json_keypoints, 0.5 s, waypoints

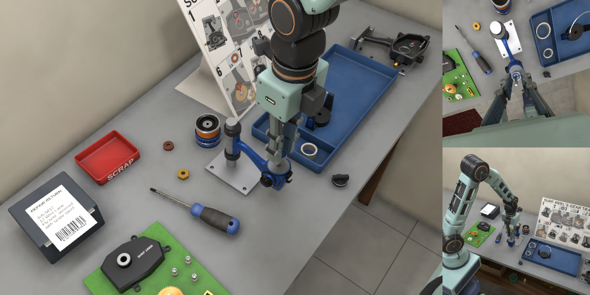R 398 -123 151, 1 0 -100, -1 -100 0, 23. Base. Camera 138 285 746, 44 -44 -78, -72 -69 -2
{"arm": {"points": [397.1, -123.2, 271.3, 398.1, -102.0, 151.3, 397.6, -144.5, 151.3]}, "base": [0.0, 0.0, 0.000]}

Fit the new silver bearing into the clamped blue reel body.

{"arm": {"points": [397.0, -123.4, 259.3, 397.5, -113.3, 139.4, 397.2, -133.3, 139.3]}, "base": [-0.1, 0.0, 0.000]}
